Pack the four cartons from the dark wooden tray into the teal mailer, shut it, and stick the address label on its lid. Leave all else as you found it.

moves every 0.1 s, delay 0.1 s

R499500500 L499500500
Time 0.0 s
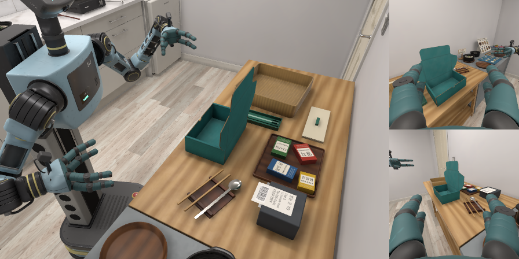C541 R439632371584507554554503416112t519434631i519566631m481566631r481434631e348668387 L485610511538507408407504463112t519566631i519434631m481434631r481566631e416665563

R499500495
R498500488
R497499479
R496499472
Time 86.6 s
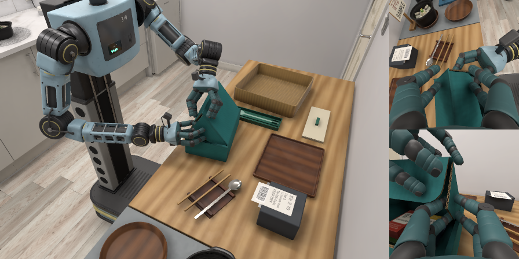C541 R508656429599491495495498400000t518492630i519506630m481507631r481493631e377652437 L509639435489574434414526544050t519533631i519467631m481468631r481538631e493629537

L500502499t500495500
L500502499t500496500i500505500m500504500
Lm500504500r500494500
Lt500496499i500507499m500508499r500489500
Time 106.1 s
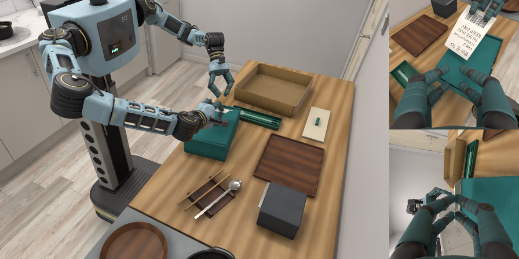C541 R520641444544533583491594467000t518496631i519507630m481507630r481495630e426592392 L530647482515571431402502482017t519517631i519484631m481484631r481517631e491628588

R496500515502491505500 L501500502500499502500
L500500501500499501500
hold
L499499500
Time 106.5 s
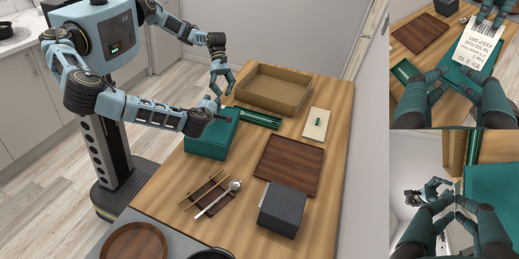C541 R519641451530534589489594468000t518496631i519507630m481507630r481495630e431593396 L531647483514571431402500480017t519517631i519484631m481484631r481517631e491628588

hold
hold
R498511499498500500500
R497521497496500501500
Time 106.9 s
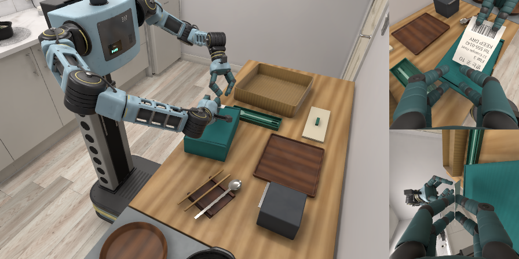C541 R519641451530534589489594468000t518496631i519507630m481507630r481495630e432593396 L531647483514571431402500480017t519517631i519484631m481484631r481517631e491628588

R496527496494500502500
R496524495492501503500
R497518495491501503500
R497514496490500503500
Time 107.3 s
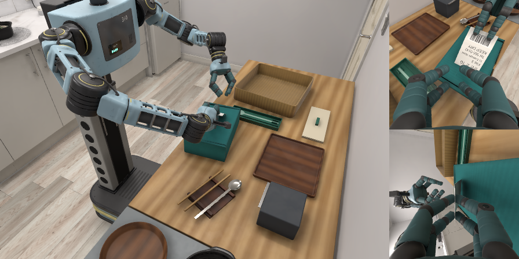C541 R518650449529540587487591462000t518496631i519507630m481507630r481495630e432594397 L531647483514571431402500480017t519517631i519484631m481484631r481517631e491628588

R498511497490500503500
R498509497490500503500
R498506497491500503500
R498505498492500503500
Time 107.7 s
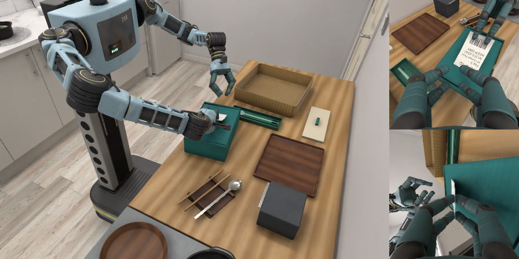C541 R518654448528551581484586452000t518496631i519507630m481507630r481495630e433592397 L531647483514571431402500480017t519517631i519484631m481484631r481517631e491628588

R498504499492500503500e507489504
R498504499492500502500e507488504 L498500499
R498504499492500502500 L495502489
R498504498492500502500 L491504477
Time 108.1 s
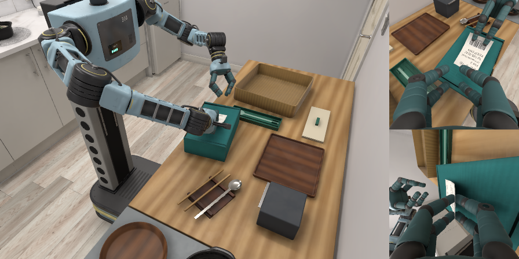C541 R517656447526559576481581444000t518496631i519507630m481507630r481495630e435589398 L531647482514571431402500480017t519517631i519484631m481484631r481517631e491628588

R498504498493500503500 L486507463
R499504498493500503500 L483509455e503515460
L483513456e500515460
R499501500 L485516462
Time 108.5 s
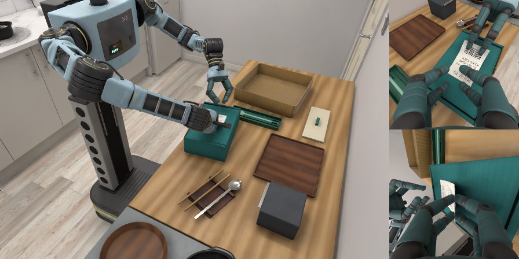C541 R517658446524566571479575438000t518496631i519507630m481507630r481495630e436585399 L527650470514571431402500480017t519517631i519484631m481484631r481517631e493631579

L489520475
L493521487
L497520496
L498516500
